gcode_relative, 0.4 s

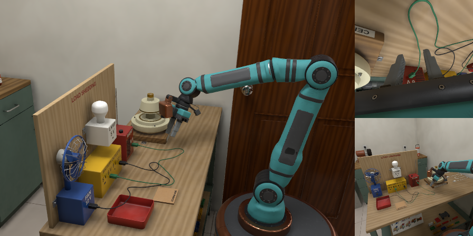R 537 44 88, 30 38 -88, -69 72 8, 36. Camera 241 1446 792, 17 -90 -40, -98 -20 3

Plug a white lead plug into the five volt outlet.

G91 G1 X-5.9 Y-105.8 Z-2.1 A3.2 B-1.3 C13.0 S35.7
